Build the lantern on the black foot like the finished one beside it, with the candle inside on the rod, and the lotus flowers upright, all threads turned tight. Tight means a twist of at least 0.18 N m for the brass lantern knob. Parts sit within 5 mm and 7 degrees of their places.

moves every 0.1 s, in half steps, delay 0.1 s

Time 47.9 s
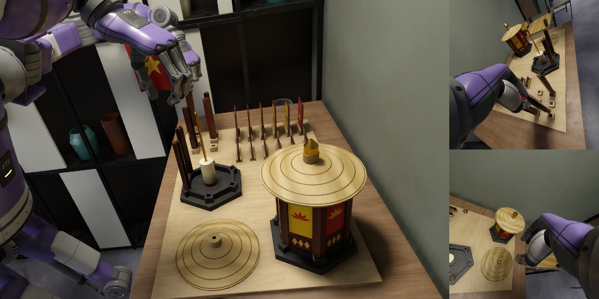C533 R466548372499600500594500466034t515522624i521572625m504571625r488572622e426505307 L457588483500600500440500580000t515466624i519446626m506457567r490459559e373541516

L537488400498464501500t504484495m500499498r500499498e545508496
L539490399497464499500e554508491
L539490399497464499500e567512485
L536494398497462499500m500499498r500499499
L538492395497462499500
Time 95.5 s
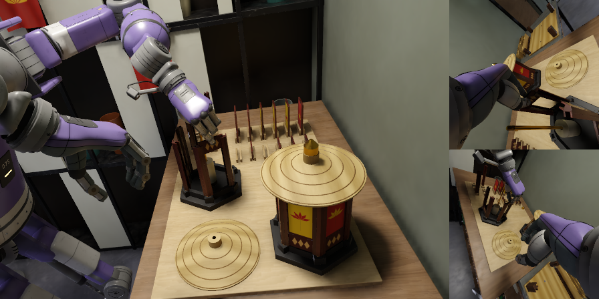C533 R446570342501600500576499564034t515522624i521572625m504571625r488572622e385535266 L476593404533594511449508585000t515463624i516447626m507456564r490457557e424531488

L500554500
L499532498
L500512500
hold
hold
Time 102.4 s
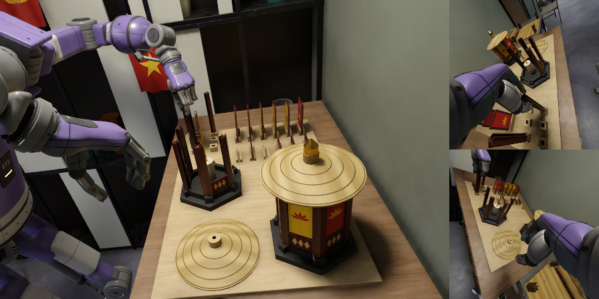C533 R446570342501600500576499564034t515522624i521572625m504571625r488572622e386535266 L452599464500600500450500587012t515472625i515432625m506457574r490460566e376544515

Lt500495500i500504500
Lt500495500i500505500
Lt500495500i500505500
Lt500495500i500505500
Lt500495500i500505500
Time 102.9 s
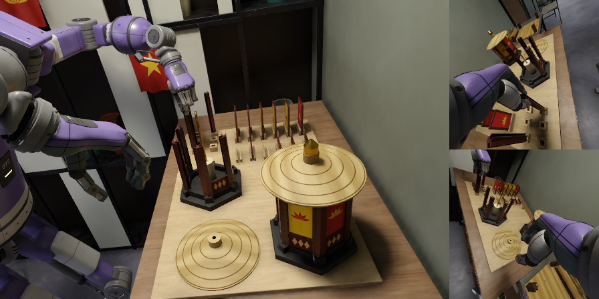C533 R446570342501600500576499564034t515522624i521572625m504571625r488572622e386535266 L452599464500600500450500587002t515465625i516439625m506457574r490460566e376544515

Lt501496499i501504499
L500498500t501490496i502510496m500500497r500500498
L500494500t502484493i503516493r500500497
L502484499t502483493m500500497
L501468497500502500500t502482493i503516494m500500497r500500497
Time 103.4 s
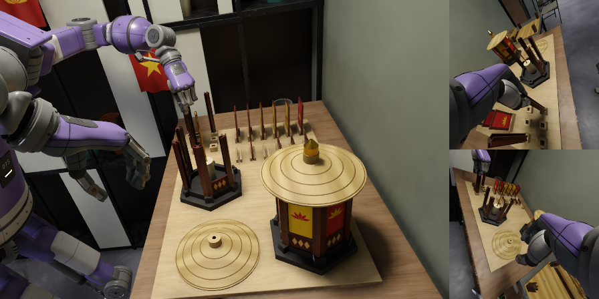C533 R446570342501600500576499564034t515522624i521572625m504571625r488572622e386535266 L452598464500600500450500587000t515463624i516441625m506457572r490460564e375544515

L503456491m500500497r500500497
L514454472t502483494i502516494m500500497
L526460450499502498500m500500497r500500497e544510492
L537472427
L546484409499502496500m500500497r500499497
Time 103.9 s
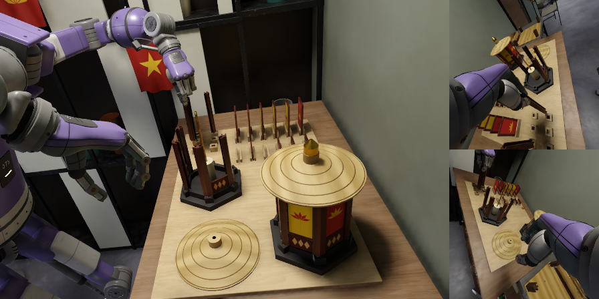C533 R446570342501600500576499564034t515522624i521572625m504571625r488572622e385535266 L456588457501600500451501587000t515462624i516441625m506456568r490460560e384546513

L547498405499504496500
L543500412m500500497r500499498
L533508433
L521512455497500499500
L510510478m500499498r500499499
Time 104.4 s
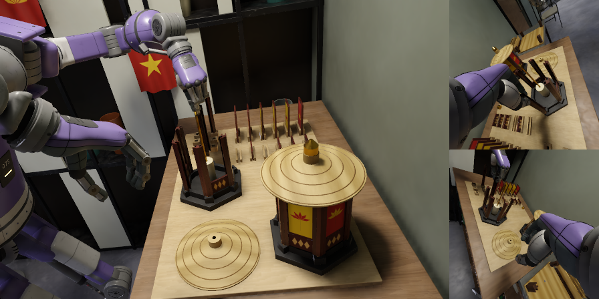C533 R446570342501600500576499564034t515522624i521572625m504571625r488572622e386535266 L467588435502600499453502588000t515462624i516441625m506456564r490459557e402553506

L503508495
hold
hold
hold
hold
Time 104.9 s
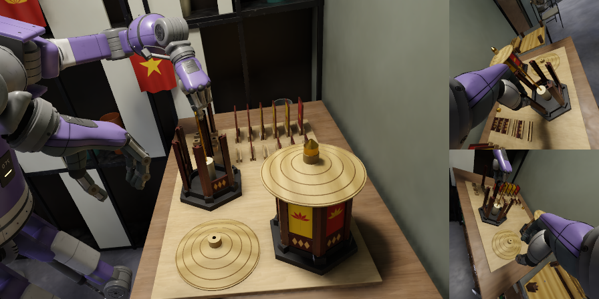C533 R446570342501600500576499564034t515522624i521572625m504571625r488572622e385535266 L467589434503600498453503588000t515462624i516441625m506455562r490458556e402553505

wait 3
L500502500500498500500
L496504499500494500500
L496506499500494500500
L498508501502496499500
L500510500
L500510500500500500500
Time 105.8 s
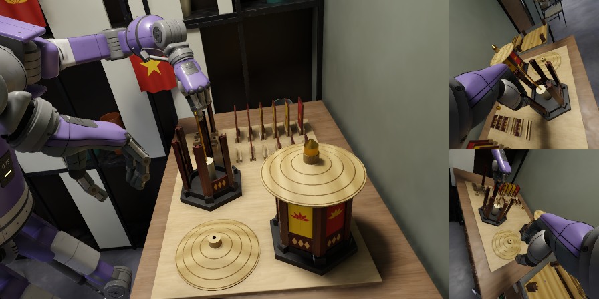C533 R446570342501600500576499564034t515522624i521572625m504571625r488572622e385535266 L467590434503600499450503587000t515462624i516441625m506455562r490458556e401553506

L500510500
L500510500
L500510500
L500510500
L500510500t504483494r500499500
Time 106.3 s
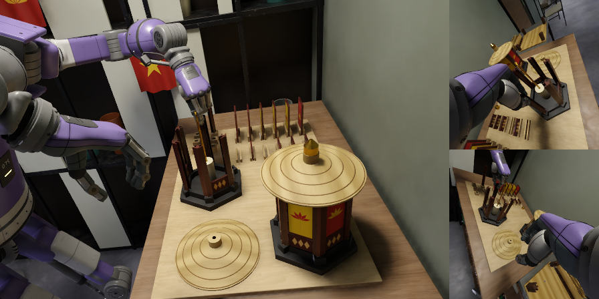C533 R446570342501600500576499564034t515522624i521572625m504571625r488572622e385535266 L467593434503600499450503587000t515462624i516441625m506455562r490458556e401554506

L500512500
L500508500
hold
L500500500
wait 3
Lt501491497i501508497
Lt501500500i500501500
Lt500501500i500499500
Lt500502500i500499500
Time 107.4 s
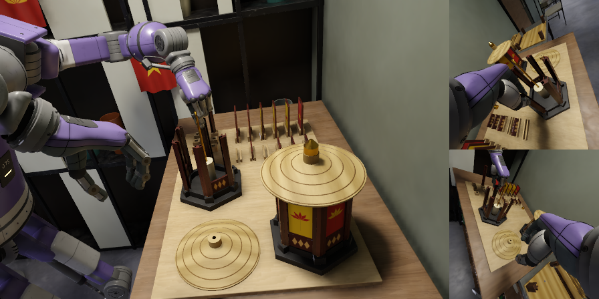C533 R446570342501600500576499564034t515522624i521572625m504571625r488572622e385535266 L467595434503600499450503587001t516464625i516439625m506455562r490457556e401555506

Lt500502500i500498500
Lt500502500i499497500
Lt500502500
Lt500504500i500499500m500500502r500501503
Li500501500m500501507r500503506
Lm500501505r500503507
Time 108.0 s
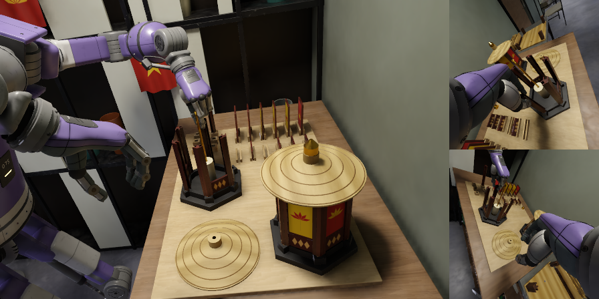C533 R446570342501600500576499564034t515522624i521572625m504571625r488572622e385535266 L467595434503600499450503587006t515467625i515436625m506455563r490457556e401555506

Li500501500m500501508r500502506
Lr500500504
L500494500m500500505r500500503
L500484500
L502470499500496500500m500499502e501484504
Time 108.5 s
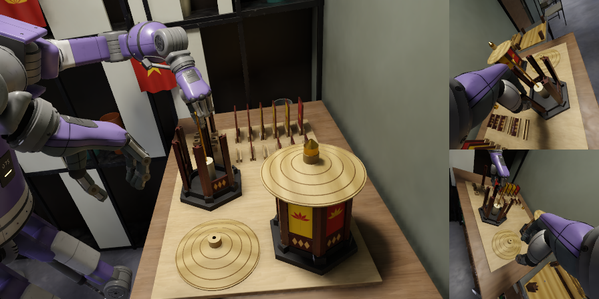C533 R446570342501600500576499564034t515522624i521572625m504571625r488572622e385535266 L467594434503600499450503587007t515469624i515437625m507457573r490460565e401555506

L503458501501488497500
L508464506503480497500
L518484509504472494500
L530512514504466494500
L538536519507464496500
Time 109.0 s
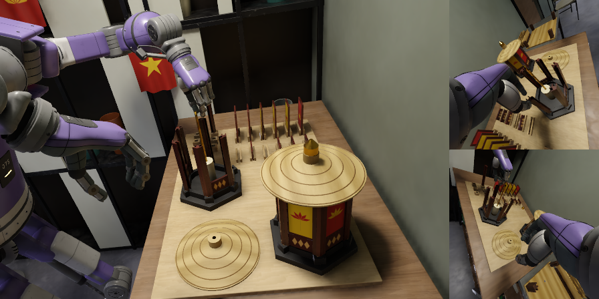C533 R446570342501600500576499564034t515522624i521572625m504571625r488572622e386535266 L470587435506600502437503577007t515469624i515437625m507456574r490460566e401552506

L543550522507462496500
L545554521507462496500
L542554520507462496500
L542554520509462495500
L545554521509462495500
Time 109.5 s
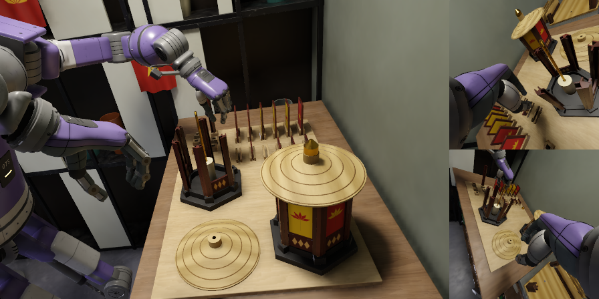C533 R446570342501600500576499564034t515522624i521572625m504571625r488572622e386535266 L480599441507599509416501554007t515469624i515437625m507456574r490460566e404556504

L545556521510462497500
L545554521510462497500
L545554521510462497500e531526467
L542554520508464498500e533524464
L542552518508466499500
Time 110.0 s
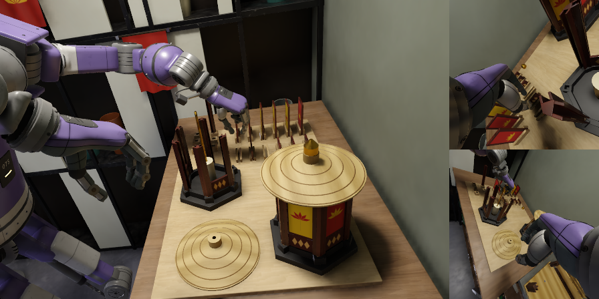C533 R446570342501600500576499564034t515522624i521572625m504571625r488572622e386535266 L493614447505598520402501519007t515469624i515437625m507456574r490460566e413565494

L533550517508472499500
L525542511506480500500
L513530506502488499500
L505518503
hold
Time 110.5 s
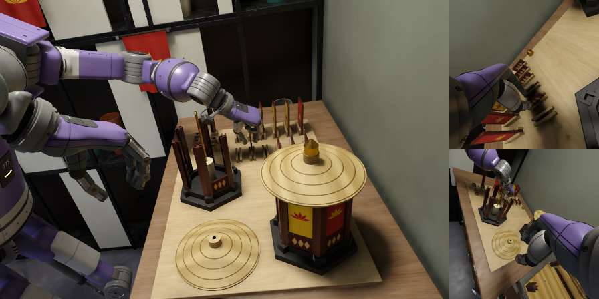C533 R446570342501600500576499564034t515522624i521572625m504571625r488572622e386535266 L499624450500597524400500500007t515469624i515437625m507456574r490460566e417569488

L500502500
hold
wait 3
L500512500503500501500t500495500i501505500
L499524498
L497524499t500495500i501505500
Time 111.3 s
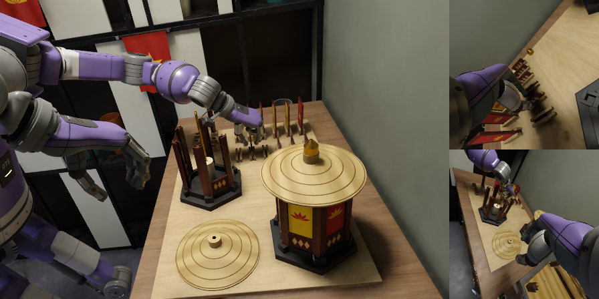C533 R446570342501600500576499564034t515522624i521572625m504571625r488572622e385535266 L499627450500597525400500500004t515467625i516440626m507456574r490460566e418571487

L500516500t499495500i500505500
L500508500t499495500i500505500
L500504500t499495500i500505500
Lt500498499i500503499
L500500500t501494497i501507497m500500498r500500499
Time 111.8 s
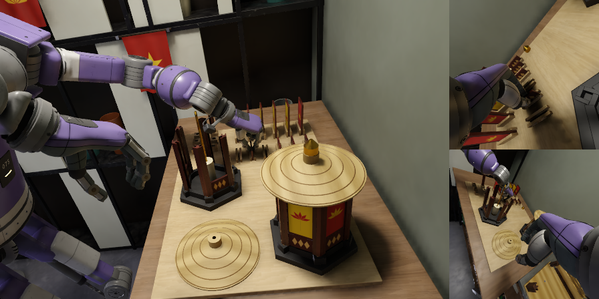C533 R446570342501600500576499564034t515522624i521572625m504571625r488572622e385535266 L499630450500597525400500500000t514462625i516444626m507456574r490460566e417572487

L500494500t502492496i502509496m500500497r500500497
L500484500500498500500t501492497i501508497
L500464500500494500500t501492498m500500497r500500497
L500444500499490498500m500500497r500500497
L501422496497482499500m500500497e515470501
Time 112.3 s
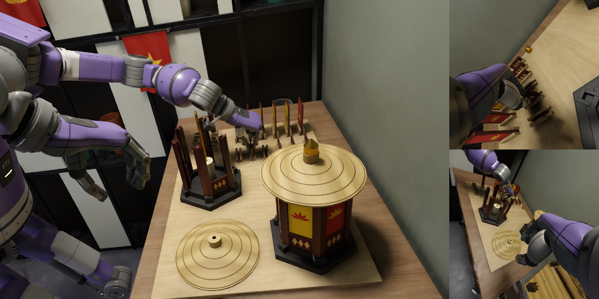C533 R446570342501600500576499564034t515522624i521572625m504571625r488572622e386535266 L499626450499597525400500498000t515461624i516446625m507456571r490460563e418571487

L501412489497474499500m500500497r500500497e525466492
L499408471497468499500
L495420453497466499500i501509497m500500497r500499497
L494426430499464498500
L494434416499464498500m500500497
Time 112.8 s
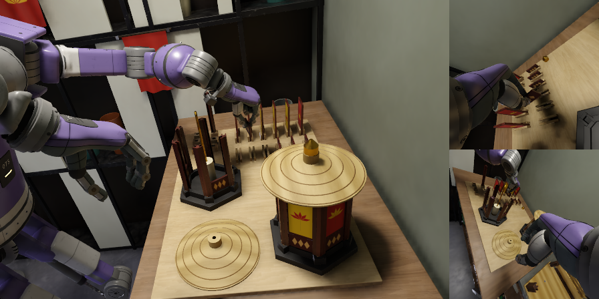C533 R446570342501600500576499564034t515522624i521572625m504571625r488572622e386535266 L498603443495597522404502472000t515461624i516445626m507456566r490459558e427564479

L493438408499464498500r500499499
L491440406499464498500e552470407
L484444411499466498500e547440418
L474448420499468498500e539398439
L452458436499466498500e526374458
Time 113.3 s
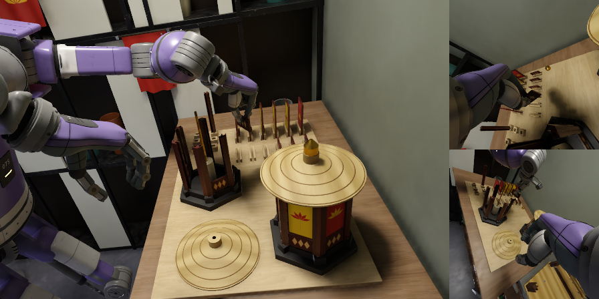C533 R446570342501600500576499564034t515522624i521572625m504571625r488572622e386535266 L495588420491598519418503443000t515461624i516446626m507456564r490458557e440550458

L429470449499464498500e512376467
L412480461499464496500e500392475
L401488467497466499500e495408472
L400492471497466499500e493428473
L412496474500470500500e493444471
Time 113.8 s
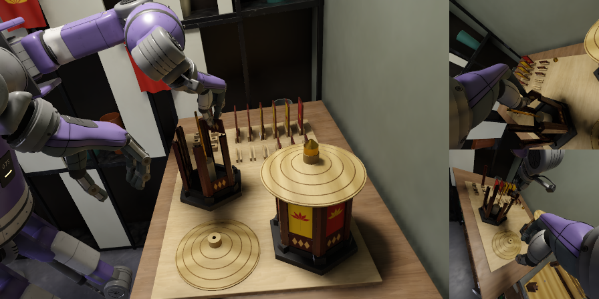C533 R446570342501600500576499564034t515522624i521572625m504571625r488572622e386535266 L474581408489598515439505421000t515461624i516446626m507456564r490458557e440524450

L432504480500478500500e493454471
L455510485499486503500e494466475
L477512493499492503500e496480487
L492510496e499492492
Le499494498
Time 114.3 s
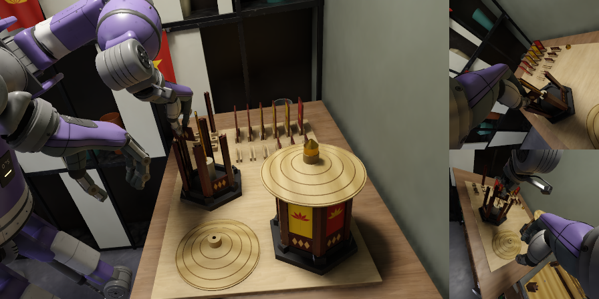C533 R446570342501600500576499564034t515522624i521572625m504571625r488572622e385535266 L461582404488598514452506412000t515461624i516446626m507456564r490458557e439516445

hold
L500500500
hold
hold
hold
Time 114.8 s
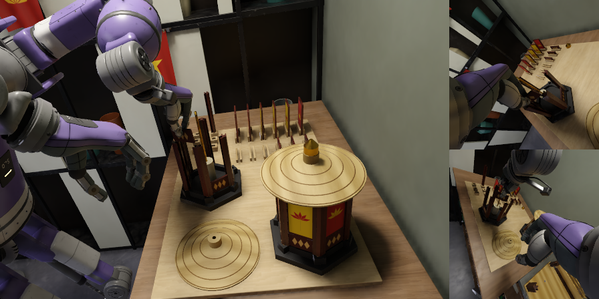C533 R446570342501600500576499564034t515522624i521572625m504571625r488572622e385535266 L461583404487598513452506412000t515461624i516446626m507456564r490458557e439516445

hold
L500502500e499496498
L502506499e496490495
L502508499e496486493
L500508500e496486493
L498508501e496488495
L496508501e496488493
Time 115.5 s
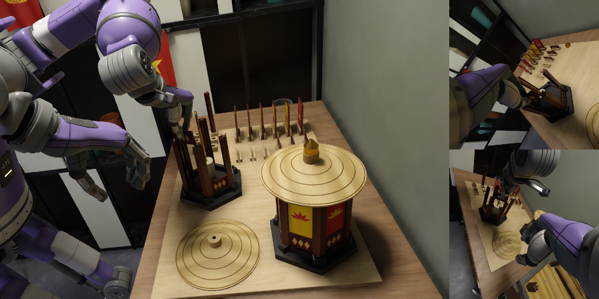C533 R446570342501600500576499564034t515522624i521572625m504571625r488572622e385535266 L461585404487598513452506412000t515461624i516446626m507456564r490458557e438514443

L496510501e496490495
L498510501e498494494
L502504499e498494494
hold
L500502500
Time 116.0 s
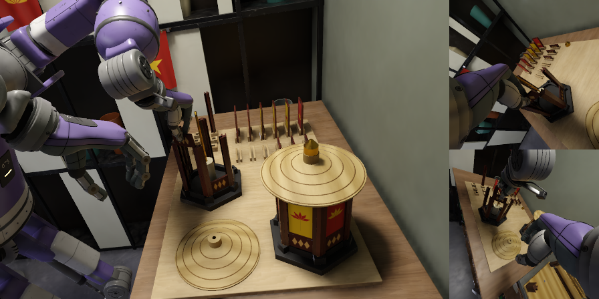C533 R446570342501600500576499564034t515522624i521572625m504571625r488572622e386535266 L461587404487598513452506412000t515461624i516446626m507456564r490458557e438512442

hold
hold
hold
L502506499501498502500
L504512499502498506500
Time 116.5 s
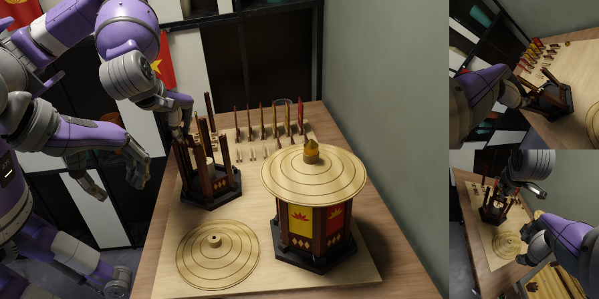C533 R446570342501600500576499564034t515522624i521572625m504571625r488572622e386535266 L461587404487598513453506412000t515461624i516446626m507456564r490458557e438512442

L504528499503498510500
L504542499503498510500
L504554501502498508500
L503556501
L500544500
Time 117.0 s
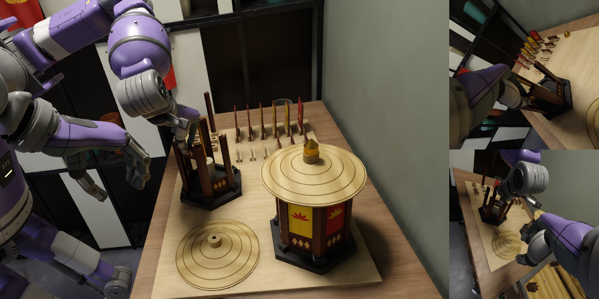C533 R446570342501600500576499564034t515522624i521572625m504571625r488572622e386535266 L462597404480597515454504411000t515461624i516446626m507456564r490458557e440518439

L500524500
L500510500
hold
hold
hold
R499494496500504500500 Lt501496499i501504499
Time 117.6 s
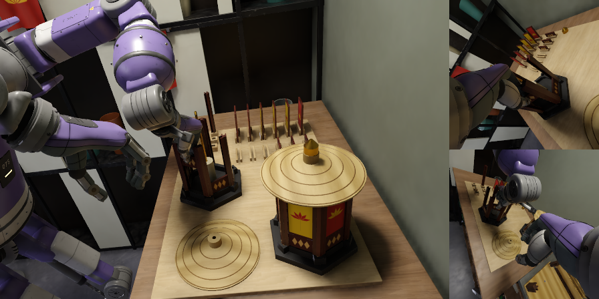C533 R446570342501600500576499564034t515522624i521572625m504571625r488572622e386535266 L461601404480597515454504411000t515461624i516446626m507456564r490458557e441522438

R499486492500508500500 Lt499500500i500501500
R499472485500514500500 Lt500501500i500499500
R501460477500522500500 L500498500t500502500i500499500
R501452470500530500500 L500488500t501502500i500498500
R502450466500534500500 L500476500t500503500i499497500
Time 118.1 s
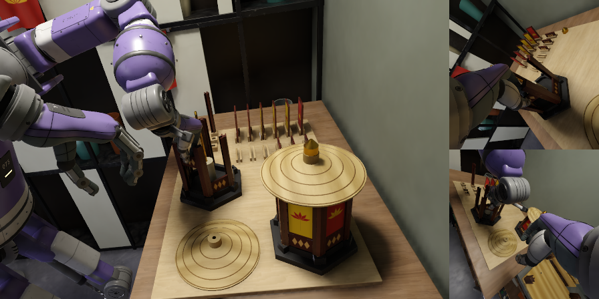C533 R446562338501600500586499551034t515522624i521572625m504571625r488572622e383534265 L462600404480597515454504411000t515463625i516444626m507456564r490458557e441521438

R501448464500536500500 L500454500t500508500i499491500m500501503r500501503e491468505
R501450464499536503500e500492500 L500432500500502500500t500513500i499487500m500501505r500501505e486454509
R500454468498534501500e501484502 L500410500497506499500m500500504r500501506e480442515
R500462473500530500500 L497404503497510497500m500500502r500501506
R500470481500520500500 L499412517496514495500t500502500m500500502
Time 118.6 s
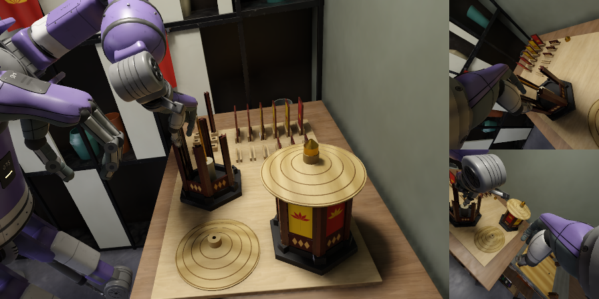C533 R446549329501600500597499523034t515522624i521572625m504571625r488572622e383530266 L461582404482597514451504413018t515476625i515431626m507456569r490460563e437509442

R501486489499512503500 L501438535496516495500r500500503
L506466563496516495500m499500502e465454566
L505494587494516496500m499500502e459462583
R500500500 L505514601494518496500m500500502e462492605
L505522606494518496500m500500502e466524616
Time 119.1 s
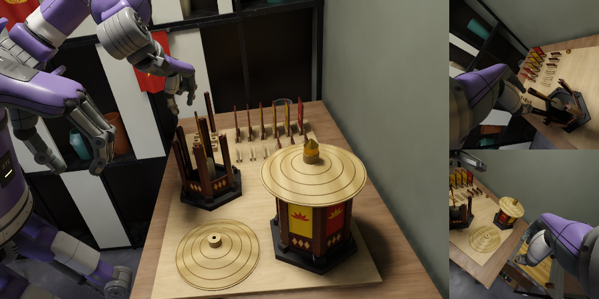C533 R446548327500600500598500517034t515522624i521572625m504571625r488572622e383529266 L462574419488599512439503420018t515477625i515430626m506457571r490460566e430500456

L507524611494516496500m500500502e457532619
R500500500 L507524611494516496500m500500502e443530615
L506526609494518496500e436548613
L505526608494518496500e428574616
L505524608494516496500e418576604
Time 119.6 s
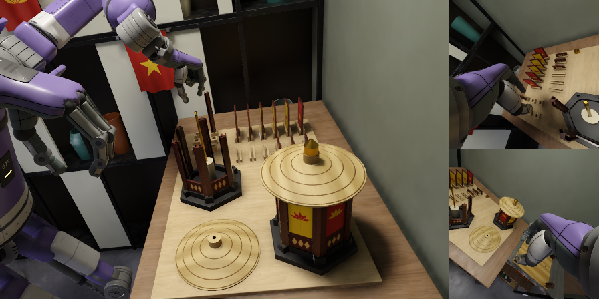C533 R446548327500600500598500518034t515522624i521572625m504571625r488572622e383530266 L465581450494600508426501433018t515477625i515430626m506457574r490460566e413513493

L506524609494516496500e409578590
L506524609494516496500
L505526612494516496500
L505526606494516496500
L506528595494514496500
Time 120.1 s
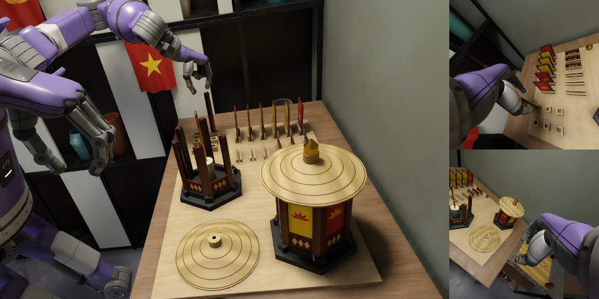C533 R446548327500600500598500518034t515522624i521572625m504571625r488572622e383530266 L467587476498600503418500443018t515477625i515430626m506457574r490460566e393528510

L504526572497510497500
L503522547497506499500
L501516523
L501512508500502500500
hold
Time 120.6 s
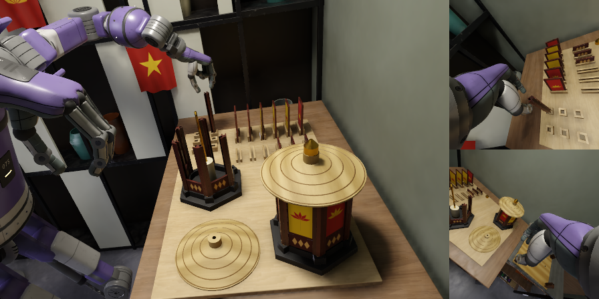C533 R446548327500600500598500518034t515522624i521572625m504571625r488572622e383529266 L467593489500600500414500449018t515477625i515430626m506457574r490460566e381537514

hold
hold
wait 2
L499522498t500494500i500507500
L499540496497498499500
L499534496t500494500i500507500
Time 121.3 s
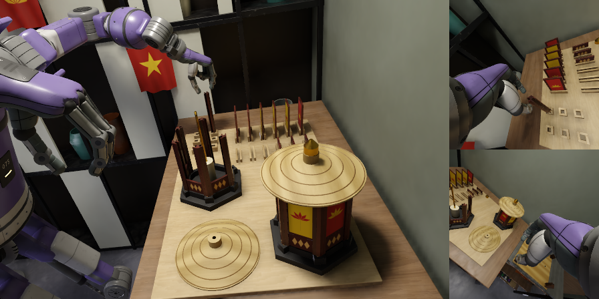C533 R446548327500600500598500518034t515522624i521572625m504571625r488572622e383529266 L468594489500600500414500449017t515476625i515431626m506457574r490460566e381537514

Lt500495500i500508500
Lt500495500i501507500
Lt500495500i501508500
Lt500495500i501508499
Lt500499499i501505499
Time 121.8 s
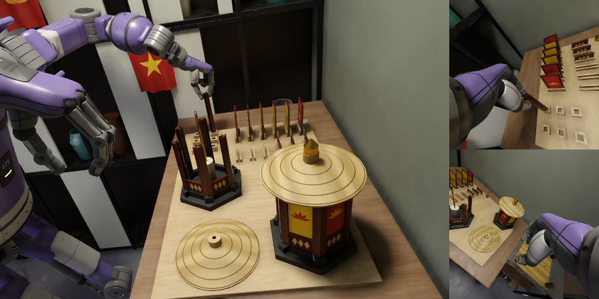C533 R446548327500600500598500518034t515522624i521572625m504571625r488572622e383529266 L467599489500600499414500449003t515467625i516442626m506457574r490460566e381537514

Lt501492497i502509496r500500499
Lt502485495i503514494m500500497r500500497
Lt502480493i503517493
Lm500500497r500500497
L500494500t502482494m500500497r500500497
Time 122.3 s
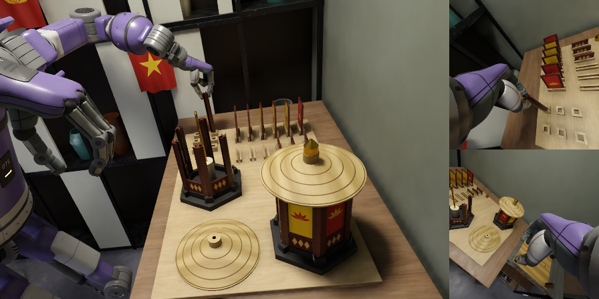C533 R446548327500600500598500518034t515522624i521572625m504571625r488572622e383529266 L467599489500600499414500448000t515466624i518445626m506457571r490460564e381537514

L502486499t503483494m500500497
L501470497t504483494m500500497r500500497
L502458493500496500500
L505454477500490500500m500500497r500499497
L511458455500484500500
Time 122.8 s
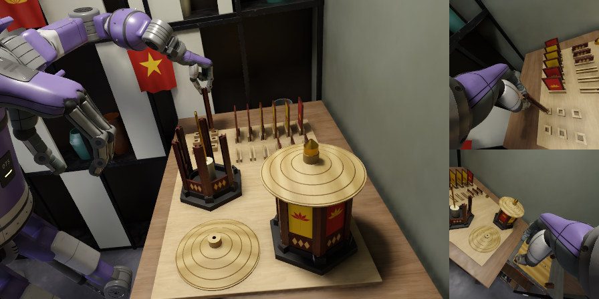C533 R446548327500600500598500518034t515522624i521572625m504571625r488572622e383529266 L468593488500600499415500448000t514465624i519445626m506457567r490460560e381537514

L517472429500478500500
L524486410502476499500t505484494m500499498r500499498
L526494399502476499500e607456447
L525498395500476500500e609458433
L524498393500474500500i500518492m500499499r499499499e608468423
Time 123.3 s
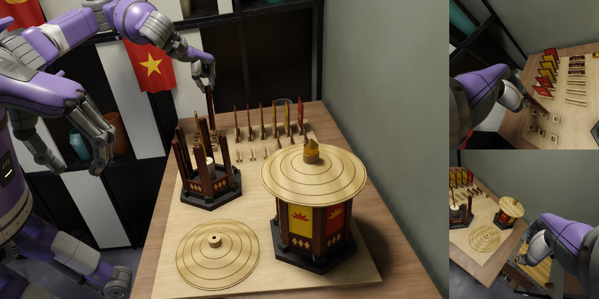C533 R446548327500600499598500518034t515522624i521572625m504571625r488572622e383529266 L472587469501600500426501433000t515465624i519445626m506456564r490458556e400528506

L525498395500474500500e601476415
L526496393500476500500e594480407
L525498395500476500500i503517493e582486402
L524502404500478500500e568494406
L520504414500480500500
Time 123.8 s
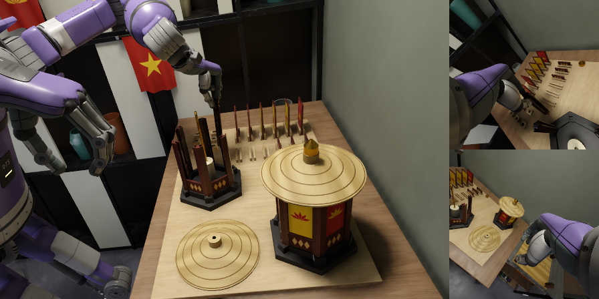C533 R446548327500600499598500518034t515522624i521572625m504571625r488572622e383529266 L478586442501600501443501418001t517466624i516445626m506455563r489457555e426521483

L514510434500484500500
L510510459499490498500
L505512482
Lt501483495
L501504502
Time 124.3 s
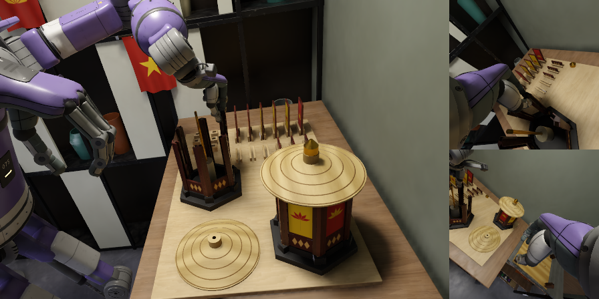C533 R446548327500600500598500518034t515522624i521572625m504571625r488572622e383529266 L482588427501600501454501411001t517466624i516445626m506455563r489457555e435523468

hold
hold
hold
hold
hold
